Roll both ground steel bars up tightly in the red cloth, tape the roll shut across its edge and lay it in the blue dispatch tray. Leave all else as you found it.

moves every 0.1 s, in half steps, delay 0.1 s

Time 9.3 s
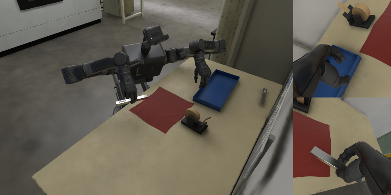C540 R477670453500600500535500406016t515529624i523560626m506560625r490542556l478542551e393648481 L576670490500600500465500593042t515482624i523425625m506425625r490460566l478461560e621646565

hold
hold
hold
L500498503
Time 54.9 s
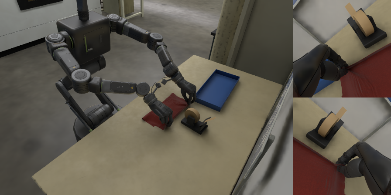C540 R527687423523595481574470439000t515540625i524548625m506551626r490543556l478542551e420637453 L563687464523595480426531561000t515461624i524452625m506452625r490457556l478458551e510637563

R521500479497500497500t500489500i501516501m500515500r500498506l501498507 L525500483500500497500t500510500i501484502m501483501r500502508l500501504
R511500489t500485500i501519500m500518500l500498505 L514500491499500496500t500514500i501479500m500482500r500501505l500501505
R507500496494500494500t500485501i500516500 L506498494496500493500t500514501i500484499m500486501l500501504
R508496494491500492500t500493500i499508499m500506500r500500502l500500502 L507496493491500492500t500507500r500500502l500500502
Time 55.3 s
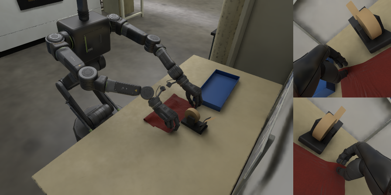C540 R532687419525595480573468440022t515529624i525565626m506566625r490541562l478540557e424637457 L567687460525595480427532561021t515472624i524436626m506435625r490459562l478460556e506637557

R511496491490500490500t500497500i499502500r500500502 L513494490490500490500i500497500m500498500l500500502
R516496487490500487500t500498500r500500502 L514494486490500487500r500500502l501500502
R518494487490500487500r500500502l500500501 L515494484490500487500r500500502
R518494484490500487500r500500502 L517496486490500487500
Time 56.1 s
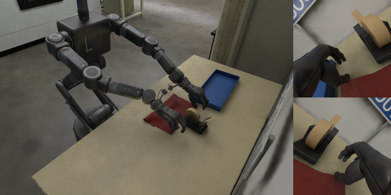C540 R537684415536589471568454444047t515516624i524577626m506577625r490541566l478540559e426637459 L573683456536588470432547556046t515483624i524422626m506423625r490460566l478461559e505637556

R459462547520498511500m500507500e460470455 L442464533510502521500
R451482561528498517500e460478461 L428484538513502532500i500497500
R445498567534496522500 L421498540516504538500
R445506570535496524500 L418506540516504538500
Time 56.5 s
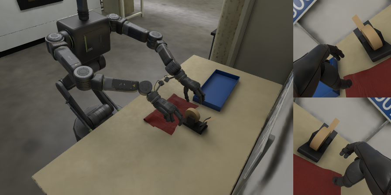C540 R529678425528594484572468439065t515507624i524587626m506587625r490541566l478540559e417632450 L561678462521595476426532559067t515494624i524412625m506412625r490460566l478461560e512632566

R445504570535496524500 L418506540516504538500
R447504568535496524500 L420506539516504538500
R454504558531498520500 L431506536513502535500
R465504547524498515500 L445504527511502528500
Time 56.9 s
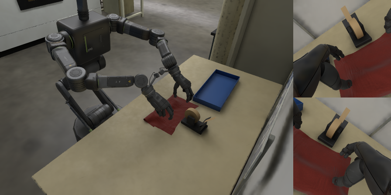C540 R518680439513599507577494436065t515507624i524587626m506587625r490541566l478540559e412632447 L544680470496599485423507563067t515495624i524412626m506412625r490460566l478461560e515632572

R476502530516498510500 L465502516507502518500
R489500514509498506500 L484500507
hold
hold
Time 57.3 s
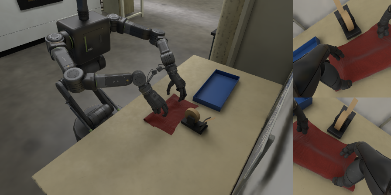C540 R514681444507598516577505437065t515507624i524587626m506587625r490541566l478540559e412632446 L538680473486598489423496564067t515495624i524412626m506412625r490460566l478461560e515632573

hold
R499496501
hold
R499496501
R499496501 L497496500
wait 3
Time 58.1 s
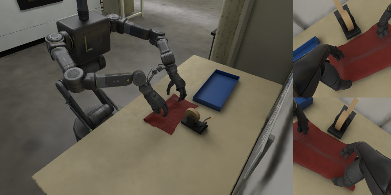C540 R514680444507598517577505437065t515507624i524587626m506587625r490541566l478540559e412632446 L538680473486598489423496564067t515495624i524412626m506412625r490460566l478461560e515632573

R497510503t500498500i500503500m500502500e501500501 L497510503t500501500i500499500m500498500
R496522504t500497500m500503500 L497522503
R494532503 L497532503
R494532503 L499530501e497510497
R496528501 L497528503
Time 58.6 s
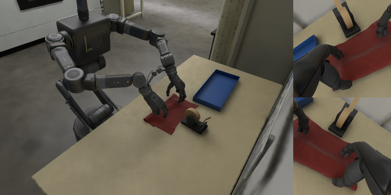C540 R513685445507598517577505437071t515504624i524589626m506590625r490541566l478540559e411634446 L538685473486598489423496564069t515495624i524411626m506411625r490460566l478461560e515634573

R499522501499500499500t500503500i500499500m500497500 L497522503t500496500i499502500m500503500
R497512503t500505500i500496500m500495500 L497512503t500494500i499505500m500505500
R494508506499500499500t500505500m500495500 L497506503499500499500t500494500m500505500
Rt500505500i500496500 L496506504t500495500i500504500m500505500
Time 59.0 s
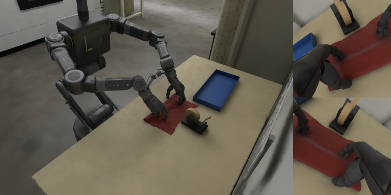C540 R513688445508598516577504437065t515507624i524587626m506588625r490541566l478540559e411635446 L538688473486598489423497564063t515491624i523415626m507412625r490460566l478461560e515635573

R493506504500500500500t500505500i500496500m500495500 L494504506t500495500i500504500m500505500
R493506504500500500500i500496500 L494504506500500500500i500505500
R493506504499500499500t500504500i500496500m500495501 L494504506499500499500t500496500i500505500m499505501
R493504504499500499500t500504500i500495500m500495501 L494504506499500499500t500496500i500505500m499505501
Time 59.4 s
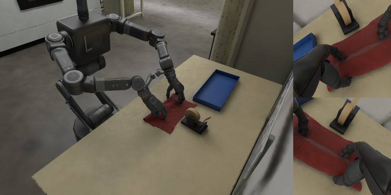C540 R513689445510598515577502437058t515511624i524582626m507585625r490541566l478540559e410636446 L537688474488598488423498564055t515488624i523420626m507416625r490460566l478461560e515636575

R493504504499500499500t500504500i500495500 L493504504499500499500t500496500i500505500
R493504504499500499500t500504500i500495500m500495500 L493504504500500497500t500496500i500505500m500505500
R493504504t500504500i500494500m499495500 L494504506500500497500t500496500i500505500m500505500
R493504504500502500500t500504500i500494500m499495500 Lt500496500i500506500m500505500
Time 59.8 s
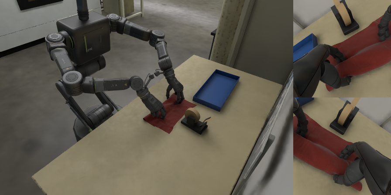C540 R512689446512598513578499437050t515514624i524576626m507581625r490541566l478540559e408636445 L537689474490599486423501564047t515485624i523426626m506419625r490460566l478461560e515636576

Rt500504500i500494500m500495500 Lt500496500i500506500m500505500
Rt500505500i500493500m500495500 L497502503t500495500i500507499m500505500
Ri500492499m500495500 Li500503499m500505500
Rt500505500i499496499m500495500 Lt500499500m500505500
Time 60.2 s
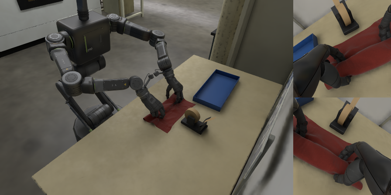C540 R512689446512598512577498436045t515515625i524573626m507576625r490541566l478540559e408637445 L537689474490599486423502564045t515485625i524427626m507424625r490460566l478461560e515636576

Rt500501500m500495500 Lm500505500
Rm500495500 Li500502500
Ri500497499 Lm499505500
Rm499495500 Lm499505500
Ri500499500m499495500 Lm500506500
R497504503m500494500
Li499502500m500502500
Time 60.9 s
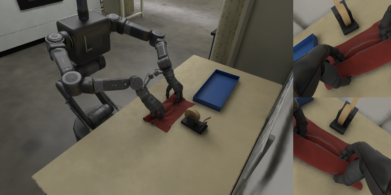C540 R512688446512598512577498436044t515513625i524572626m507572626r490541566l478540559e408636445 L537688474490599486423502564044t515487625i524428626m507428626r490460566l478461560e516636576

Rm500497500 Lt501486498i499507498m499507497r500500499l501500499
Rt501514498i499494499m499494498r500500499 Lt502475495i498512497m499512496r500500497l501500497
R496496504t502525495i499488497m499489496r500500497l501500498 L496496504t503468492i498516495m499515494
R492482506t503533492i498484496m499484494 L493480507i498516496r500500497l501500497
R486464511r500500497l501501497 L487462513r500500497
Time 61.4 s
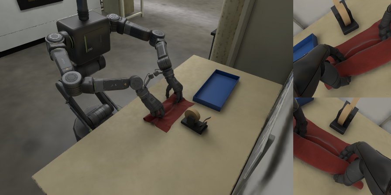C540 R512688446512599513577499436042t515515625i524572626m506572626r490541563l479540558e408636445 L536688475490599487423501564042t515485624i524428625m506428625r490460563l479461556e516636577

R477446517t502529493i498485496m499485495r500500497e486472486 L479444518m500515495r500500497l500500498
R462440530499500499500t503532492i498483496m499484495l500500498e474470480 L462440530499498499500t503468492i499517496m500516495r500500497l500500498
R445440544r500500497l500500498e463474478 L444438545497498497500r500500497l500500498
R432440554499500499500t503533492l500500498e459480479 L431442555t503467492i498518496l500499498
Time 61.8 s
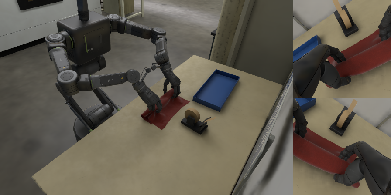C540 R505678452512599512577498436042t514515625i524572626m506572626r490541560l479540555e402631441 L529678480491599486423502563042t515485625i524429626m507428625r490460559l479460554e518632583

R430440560i498482495m500483494r500501497l500501498e460480480 L428442558m499517495r500499498l500499498
R432442557499500499500m500482494l500501498e466478483 L430446557500502500500m499517494
R435442554r499501498l500501498e470476485 L431444555500502500500t502466491i498518495m499517494r500499499l500499499
R449444543r499501498e479476490 L446444543499500499500r499499499l500499499
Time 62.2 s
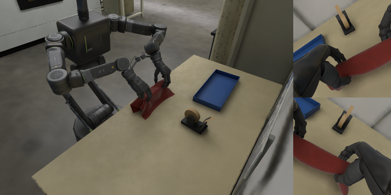C540 R492668463514598511577496436042t514515625i524571626m507571626r490542557l478541552e395627437 L516668492492598485423504564042t516486625i524429626m507429626r490459557l479459552e520628592

R468450527t504534491e489478494 L466450526
R484462513r500501499l500500499e499484499 L483464511r500499499
Re501492499 L493480504t502465491i497518495r500498499
hold
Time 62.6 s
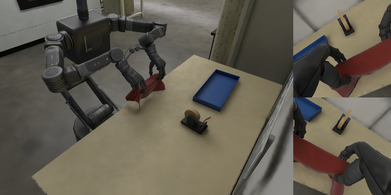C540 R487661466514598511577497436042t514515625i524571626m507571626r490542556l478542551e393624437 L511661495492598484423504563042t515486625i524429626m507429626r490458556l478458551e521625594

R500496503r500501500
Li498519495m499517494
Ri498482495
hold
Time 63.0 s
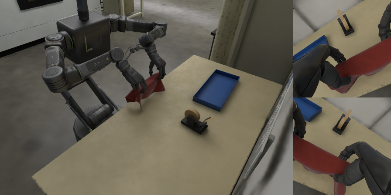C540 R487661466513599511577497436042t514515625i524571626m507571626r490543556l478542551e394624437 L511661495492598484423504563042t515486625i524429626m507429626r490457556l478458551e521625594

hold
R499496501
hold
hold
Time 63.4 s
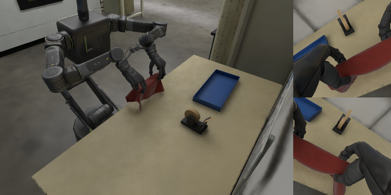C540 R487661466513598511577497436042t514515625i524571626m507571626r490543556l478542551e394624437 L512661495492598484423504563042t515486625i524429626m507429626r490457556l478458551e521625594

hold
hold
hold
hold
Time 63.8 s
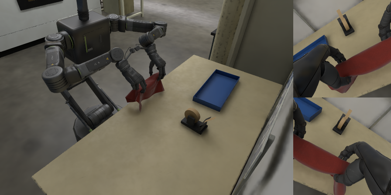C540 R487661466513598511577497436042t514515625i524571626m507571626r490543556l478542551e393624437 L511661495492598484423504563042t515486625i524429626m507429626r490457556l478458551e521625594

hold
hold
hold
hold
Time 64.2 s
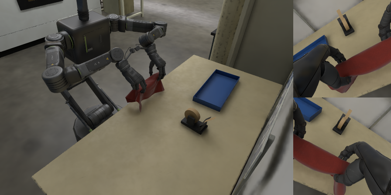C540 R487661466513598511577497436042t514515625i524571626m507571626r490543556l478542551e393624437 L511661495492598484423504563042t515486625i524429626m507429626r490457556l478458551e521625594

hold
hold
hold
hold
hold
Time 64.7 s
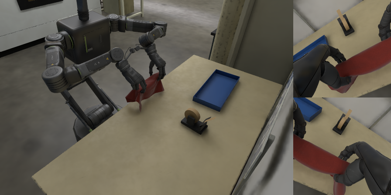C540 R487661466513598511577497436042t514515625i524571626m507571626r490543556l478542551e393624437 L511661495492598484423504563042t515486625i524429626m507429626r490457556l478458551e521625594

hold
R511502491 L511502489
R527510479 L527510476
R547522462 L547522462e496506476
R561532450 L559530452e494510469
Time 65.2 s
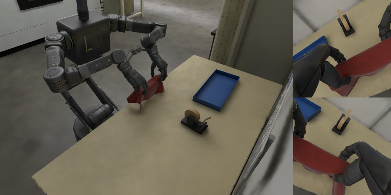C540 R492664462513599511577497436042t514515625i523571626m507571626r490543556l478542551e396625437 L517663491492598485423504563042t515486625i524429626m507429626r490457556l478458551e520626591

R566540447 L563540447e493516462
R562546449 L562548449e491522458
R556550455 L556550452e489524458
R551554457 L552554456e486526458
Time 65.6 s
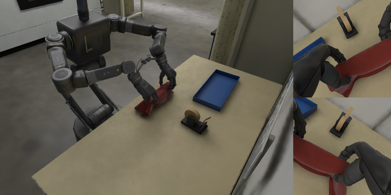C540 R505673452513599512577498436042t514515625i523571626m507571626r490543556l478542551e403630441 L529673480492598485423503563042t515486625i524429626m507429626r490457556l478458551e519630583

R548558460 L548558460e484526456
R545554463 L545556463
R537542472 L537542469
R528526477 L528526477
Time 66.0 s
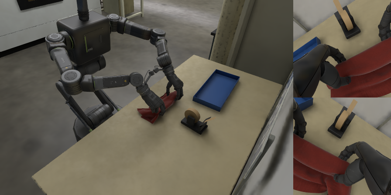C540 R514685444513599512577498436042t514515625i523571626m507571626r490543556l478542551e410635445 L539685472492598485423503564042t515486625i524429626m507429626r490457556l478458551e516635575

R523512483 L521510482
R518502484 L517502486
R511496491 L511496491
R503494497499500499500
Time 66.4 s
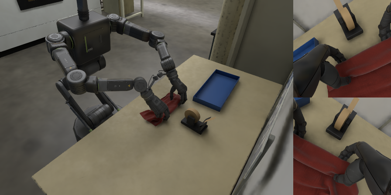C540 R519688441513598511577497436042t514515625i524571626m507571626r490543556l478542551e413636448 L543687469492598485423504564042t515486625i524429626m507429626r490457556l478458551e514636571

hold
R497494503
hold
R499486501 L499486501
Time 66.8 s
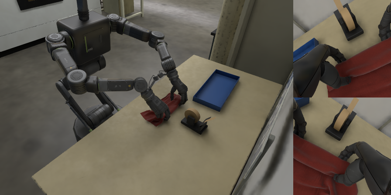C540 R519688440514598511577496436042t514515625i524571626m507571626r490543556l478542551e413636448 L543687469492598484423504563042t515486625i524429626m507429626r490457556l478458551e514636571

R500470500 L500470500
R500450500e506474497 L500450500
R500438500e506468497 L500438500
R501424499e510462499 L501424499
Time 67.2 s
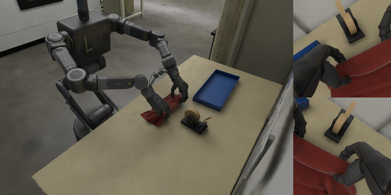C540 R519680440514598511577496436042t514515625i524571626m507571626r490543556l478542551e413632447 L543680469492598484423504563042t515486625i524429626m507429626r490457556l478458551e515632571

R504410499e513458501 L503410497
R506408497e516458504 L504408496
R503416497e513462504 L503418497
R494446506e503476500 L493446504
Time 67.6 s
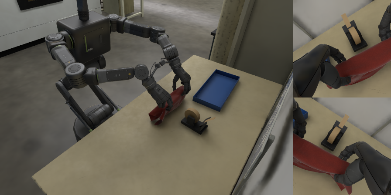C540 R520664439514598511577496436042t514515625i524571626m507571626r490543556l478542551e415624447 L545664468492598484423504563042t515486625i524429626m507429626r490457556l478458551e515624570

R477484517e487496490 L477484517
R461518531e470514482 L461516531
R449534543e460524478 L448536541
R445542547e459526479 L444542545
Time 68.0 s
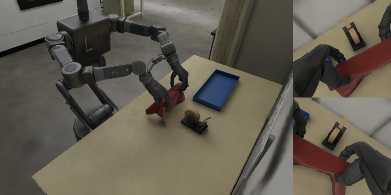C540 R514666444514598511577496436042t514515625i524571626m507571626r490543556l478542551e409625444 L538665473492598484423504563042t515486625i524429626m507429626r490457556l478458551e517626576

R446544545e463526483 L445546544
R449546543e466526486 L448546541
R451548541e467528490 L449548540e503524534
R453550538e470530493 L453550538e503524531
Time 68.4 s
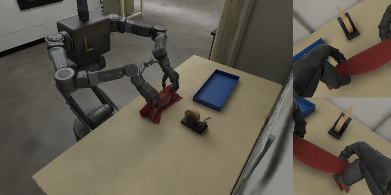C540 R504676453514598511577496436042t514515625i524571626m507571626r490543556l478542551e402630440 L528676481492598484423504563042t515486625i524429626m507429626r490457556l478458551e519631585

R453548538e472530494 L455548537e500524528
R456546536e476528496 L456546536e499526524
R463532528e480520497 L463534528e497520520
R472522523e486514497 L472522523e499514516
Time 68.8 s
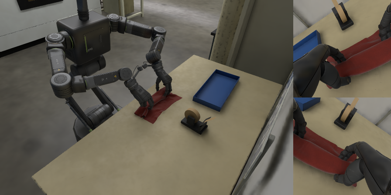C540 R496685459514598511577496436042t514515625i523571626m507571626r490543556l478542551e396636439 L520685488492598484423504563042t515486625i524429626m507429626r490457556l478458551e519636590

R477516520e490510499 L476516518
R482510516e493506499 L482510516
hold
hold
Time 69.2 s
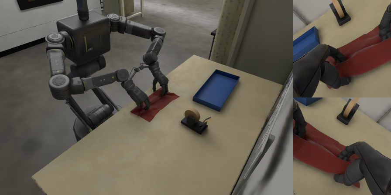C540 R493688462514598511577496436042t514515625i524571626m507571626r490543556l478542551e394637439 L517688491492598484423504563042t515486625i524429626m507429626r490457556l478458551e519637592

hold
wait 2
R499500501t503531493i499484496m499485495r500500501l500500501 L497498500t502468493i498516496m499515495
Rt502518497i499495498m499495497r500499502l500500503 Lt501481497i499505498m499505498r500502503l501502502
Rt501503499i500506499m500506499r500499505l501498507 L499500501t500496499i500493499m499493499r500503506l501502506
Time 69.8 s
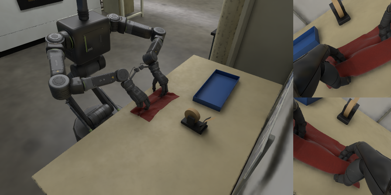C540 R493688462514598511577496436042t514515625i524571626m506572626r490543557l478542552e394637439 L517688491492598484423504563042t515486625i524429626m507429626r490458557l478459551e518637592

Rt501497500i500510500m500510500r500498505l501498504 L499500501t500502500i500489500m499489500r500502509l500501505
Rt501495500i500510500m500510500l500499502 Lt501504500i500490500m500490500l500501503
Rt501495500i500506500m500506500r500500502l500500502 Lt501505500m500495500l500500502
Rt500498500i500502500m500502500r500500502 Lt500502500i500499500
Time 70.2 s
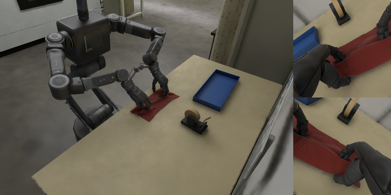C540 R493688462514598511577496436056t515512624i524582625m506582625r490541562l478540557e394637439 L517688491492598484423504563055t515488624i524417626m506418626r490460565l478461557e518638592

Ri500499500r500500502 Ll500500502
Rt500501500i500499500m500499500r500500502l501500501 Li500501500
Rt500501500r500500502l501500501 L499496501
R500488500 L499488501l501500501
R500474500r500499501l500499501 L500472500
